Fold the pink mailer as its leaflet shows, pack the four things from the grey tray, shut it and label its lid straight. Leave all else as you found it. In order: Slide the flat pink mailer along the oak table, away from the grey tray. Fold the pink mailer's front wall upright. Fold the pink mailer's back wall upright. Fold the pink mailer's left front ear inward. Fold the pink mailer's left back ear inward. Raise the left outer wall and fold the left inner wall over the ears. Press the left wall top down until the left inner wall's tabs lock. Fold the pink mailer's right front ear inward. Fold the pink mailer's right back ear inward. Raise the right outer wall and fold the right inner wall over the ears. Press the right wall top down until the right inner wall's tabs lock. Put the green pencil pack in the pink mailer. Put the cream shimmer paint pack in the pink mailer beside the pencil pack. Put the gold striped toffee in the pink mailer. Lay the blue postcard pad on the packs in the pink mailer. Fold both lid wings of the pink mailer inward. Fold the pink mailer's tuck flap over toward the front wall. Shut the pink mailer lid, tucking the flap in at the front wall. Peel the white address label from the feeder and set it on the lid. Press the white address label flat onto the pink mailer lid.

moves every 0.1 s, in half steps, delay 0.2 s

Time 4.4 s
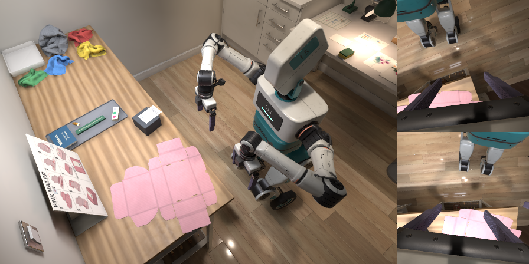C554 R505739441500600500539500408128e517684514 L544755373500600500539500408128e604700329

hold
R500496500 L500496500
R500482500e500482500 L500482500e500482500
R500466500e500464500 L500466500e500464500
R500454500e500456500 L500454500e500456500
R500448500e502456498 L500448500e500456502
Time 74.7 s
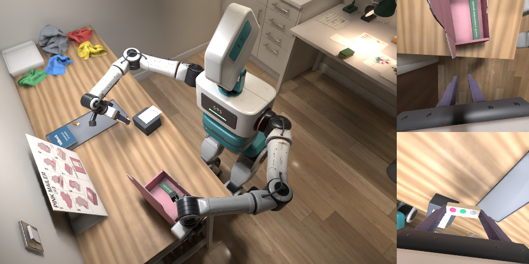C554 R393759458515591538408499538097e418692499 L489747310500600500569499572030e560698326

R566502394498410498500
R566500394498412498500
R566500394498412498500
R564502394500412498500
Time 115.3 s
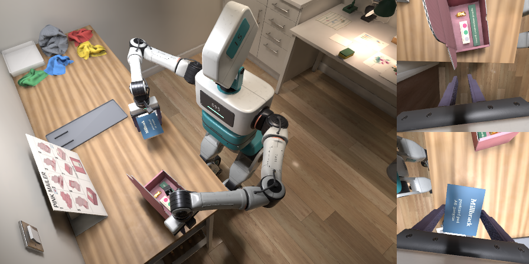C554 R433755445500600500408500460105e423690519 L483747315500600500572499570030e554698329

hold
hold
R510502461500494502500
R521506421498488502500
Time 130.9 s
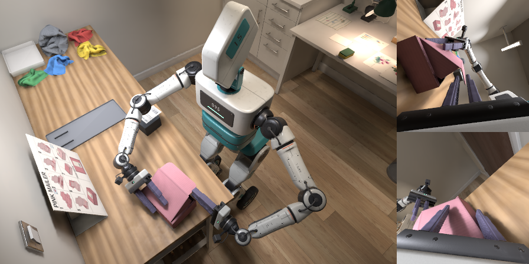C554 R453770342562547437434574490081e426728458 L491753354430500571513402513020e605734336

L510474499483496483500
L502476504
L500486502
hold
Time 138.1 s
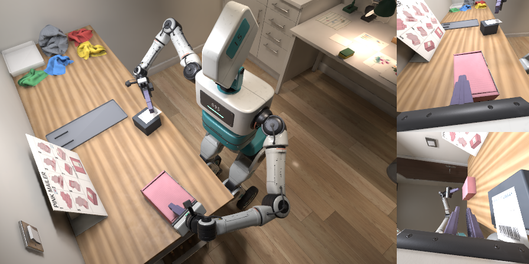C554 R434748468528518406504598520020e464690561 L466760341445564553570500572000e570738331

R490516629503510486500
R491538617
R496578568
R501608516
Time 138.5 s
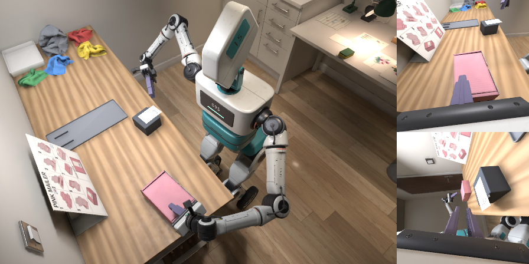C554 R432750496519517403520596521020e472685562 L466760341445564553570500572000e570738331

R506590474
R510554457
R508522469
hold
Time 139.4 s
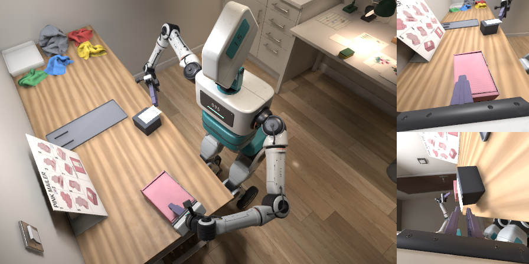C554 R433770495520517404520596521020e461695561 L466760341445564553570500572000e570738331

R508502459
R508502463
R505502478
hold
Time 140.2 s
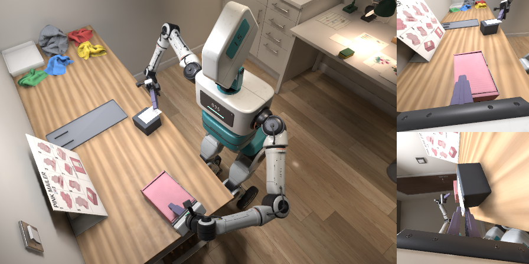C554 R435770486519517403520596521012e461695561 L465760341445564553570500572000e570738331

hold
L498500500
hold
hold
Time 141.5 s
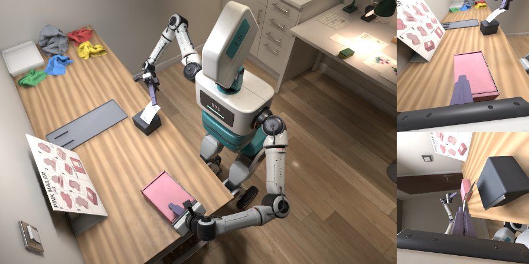C554 R438750474520517403520596521000e473685562 L465760341445564553570500572000e570738331

R522498399
R520498399496502502500
R518500399496502504500
R516500399
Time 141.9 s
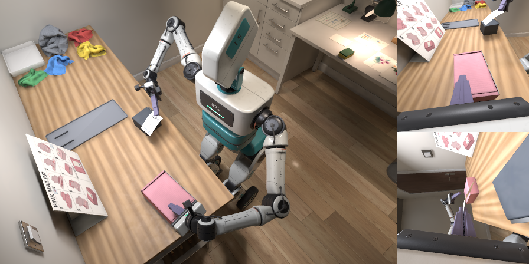C554 R443747455520516403518596519000e467689562 L465760341445564553570500572000e570738331

R514500397498500502500
R512500397498500502500
R508500397498502504500
R510498405496502504500
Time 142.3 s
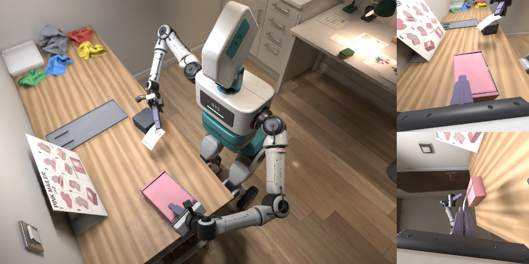C554 R447747430519514403516597517000e454699558 L465760341445564553570500572000e570738331

R515500415
R518504427
R517506441500502502500
R515506451
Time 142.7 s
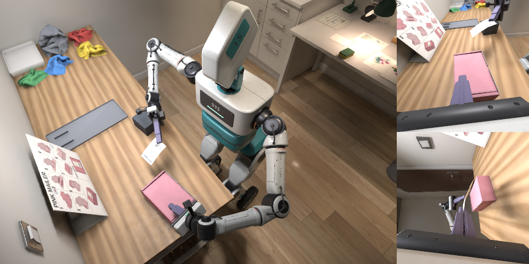C554 R450746410519512402515598515000e438711546 L465760341445564553570500572000e570738331

R515506455498500502500
R517506453
R521510445e462516432
R522516437498502502500e457510414
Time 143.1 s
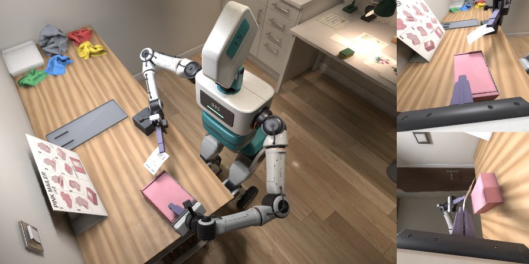C554 R454747398518512402514598514000e430719535 L465760341445564553570500572000e570738331

R520524431e458508406
R519532421500500502500e466516394
R519532415500500502500e476524393
R518530425e487524409
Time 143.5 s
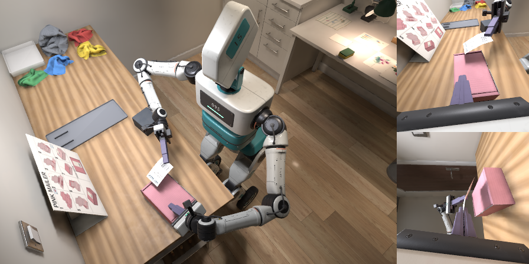C554 R459750386518510402513598513000e421722517 L465760341445564553570500572000e570738331

R513522447e494516434
R505510476e498506468
Re500500494
hold
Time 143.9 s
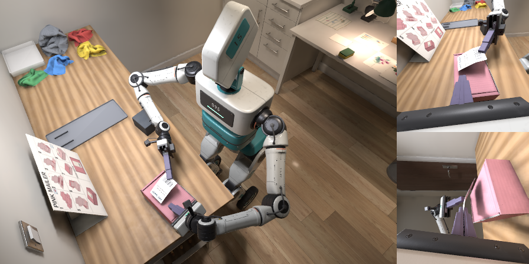C554 R464757369518510402512598513000e418727498 L465760341445564553570500572000e570738331

hold
hold
R502518504
R504536508500502500500 L496500504
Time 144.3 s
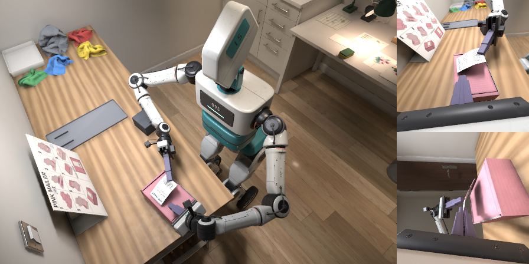C554 R464757368518510402512598513000e418727497 L465760341445564553570500572000e570738331

R502544506 L475504521
R500540502 L452508543
R500524502 L441508552
L443512551
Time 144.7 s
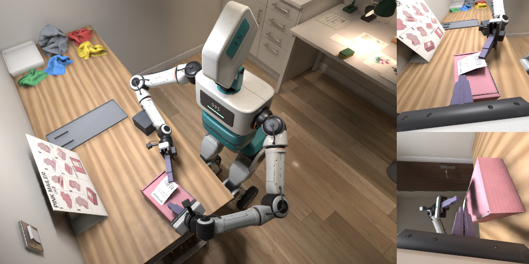C554 R464763369517510402512598513000e419732498 L463760343445564553570500572000e568738332

L452526543500500500500
L462540532
L479540517
R500500500500500500512 L494532506
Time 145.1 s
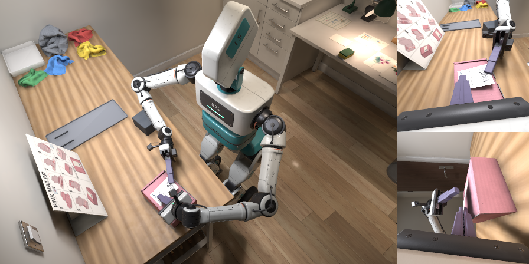C554 R464766369517510402512598513000e420734498 L451764354445564554570500571000e558741334

L500516500
hold
hold
hold
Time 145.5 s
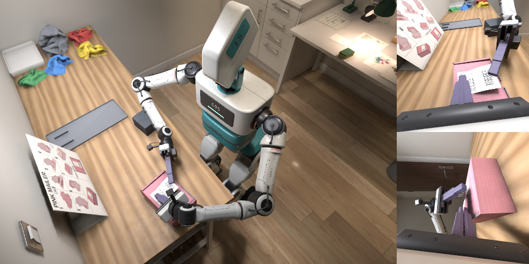C554 R464766369517510402512598512000e420734498 L448769356445564554570501571000e557743336

R500502498
R500502500
R497500512
R494500526
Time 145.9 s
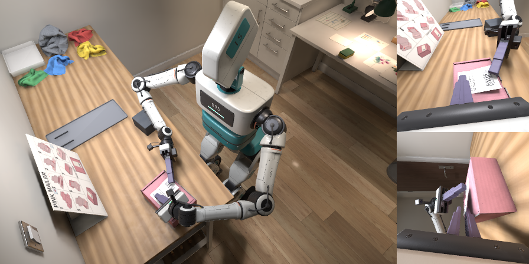C554 R464766369517510402512598513012e420734498 L448769356444563554570501571000e557743336

R493500545
R491498555 L504510500
R489482547 L506500502
R486464533500500500528 L510490507
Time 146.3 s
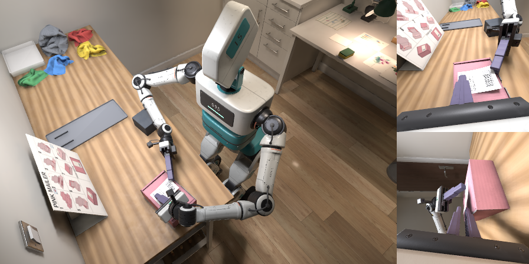C554 R463766375517510402512598513012e420733504 L448769356444563554570501571000e557743336

R479460525 L525486525
R471464526 L538492536
R467468526 L530512528
R461472524 L515524513
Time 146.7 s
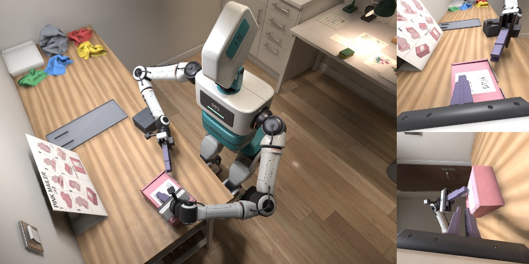C554 R460760383517511402512598513012e422728515 L451767359445564553570500572000e560743335

R461474522 L504520506
R461474522 L502510502
R459474522 L504498502
R461476522 L508488508
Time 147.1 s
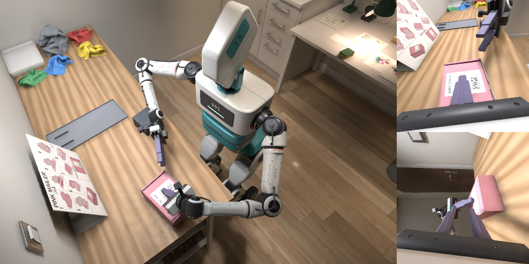C554 R452754389517511402512598513040e425723525 L455769363444564553570501572000e565745335

R477484513 L523484525
L538494538
L530514528
L513524513
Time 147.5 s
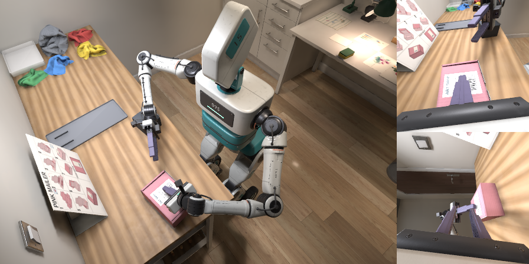C554 R444749393517511402512598513040e426718530 L457767365445564553570500571000e567745335

L504520506
hold
R500500500
hold
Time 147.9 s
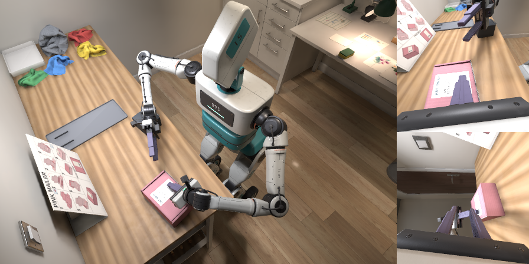C554 R445749393517510402512598513040e426717530 L461769370444564553570501572000e571746335

L504506498
L510482491
L519452483500500498540
L536434472
L556436461
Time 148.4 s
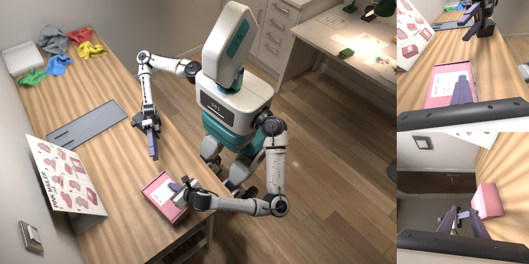C554 R444749393517510402512598513040e426718530 L463768369445564554570500572000e572746335

L567446452
L571458452
L566468458
L552476467
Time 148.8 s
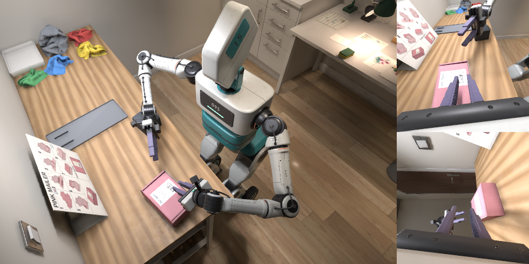C554 R445749393517510402512598513040e426717530 L474755361445564553570500572036e581739332

L529488482
hold
hold
L498500500
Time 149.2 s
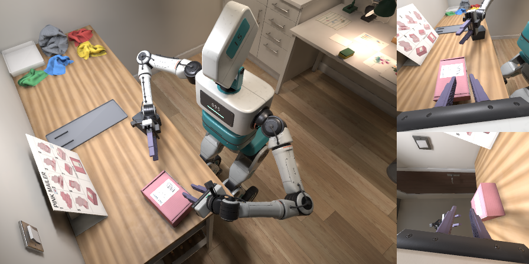C554 R445749393517510402512598513040e426717530 L485749354445564553570500572040e591734331

hold
hold
hold
hold
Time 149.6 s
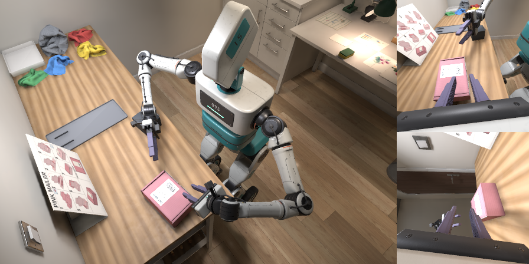C554 R445749393517510402512598513040e426717530 L485749354445564554570500571040e590734331

hold
hold
hold
hold
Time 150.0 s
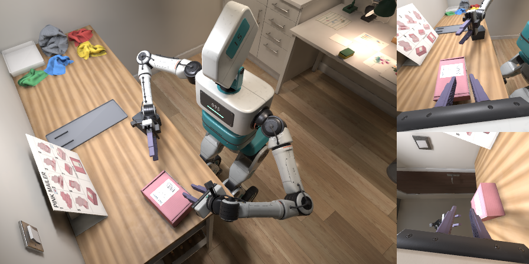C554 R445749393517510402512598513040e426717530 L485749354445564554570500571040e590734331

hold
hold
hold
hold
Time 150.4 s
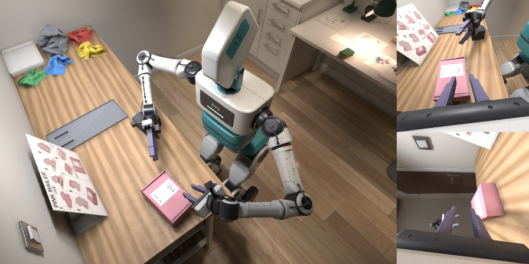C554 R445749393517510402512598513040e426717530 L485749354445564554570500571040e590734331

done
